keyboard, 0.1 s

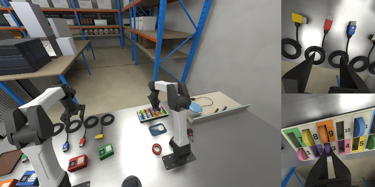R 122 616 569, -3 99 13, -96 1 -28, 14. L -432 546 373, 1 100 -3, -96 0 -29, 75. Camera 658, 0 62 79, 100 0 0

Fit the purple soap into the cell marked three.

R> z19
